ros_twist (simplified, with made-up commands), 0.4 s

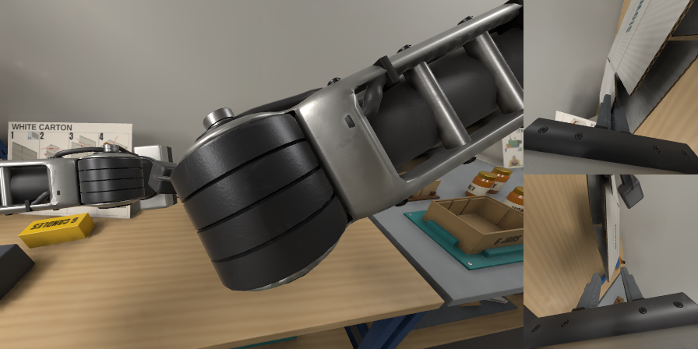R 378 -4 261, 84 -2 -53, 53 10 84, 35. L 515 196 200, 87 7 -49, -48 -10 -87, 3. Base. Camera 130 -1 426, 86 -1 -50, -1 -100 0

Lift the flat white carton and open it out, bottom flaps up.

right_twist: {linear: {x: -0.064, y: 0.046, z: -0.055}, angular: {x: -0.04, y: -0.40, z: -0.01}}
right_gripper: {position: 0.035}
left_twist: {linear: {x: -0.089, y: -0.009, z: 0.069}, angular: {x: -0.04, y: -0.01, z: -0.02}}
left_gripper: {position: 0.000}
cmd_vel: {linear: {x: 0.000, y: 0.000}, angular: {z: 0.000}}
